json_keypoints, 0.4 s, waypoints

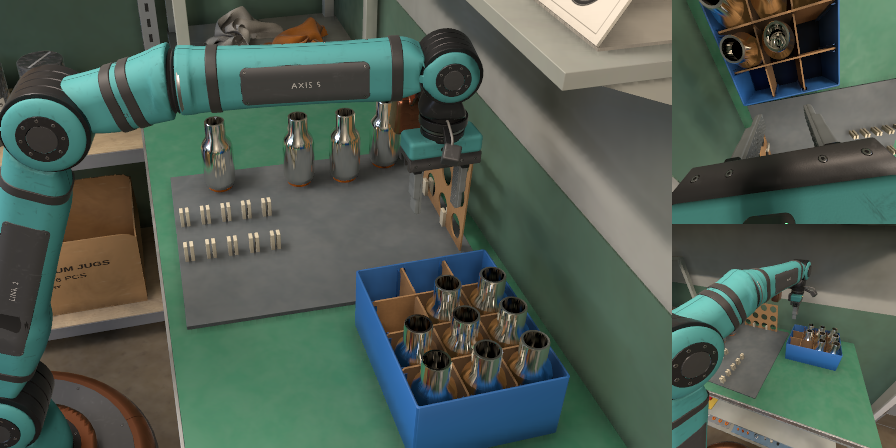R 789 -139 240, 0 0 -100, -100 -1 0, 54. Base. Camera 389 -1082 937, 20 78 -59, 97 -25 0
{"arm": {"points": [788.9, -138.4, 359.9, 825.8, -138.5, 239.9, 751.6, -139.3, 239.9]}, "base": [0.0, 0.0, 0.000]}

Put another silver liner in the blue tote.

{"arm": {"points": [803.3, 34.4, 365.3, 840.3, 34.9, 245.2, 766.1, 34.1, 245.3]}, "base": [-0.1, 0.0, 0.000]}
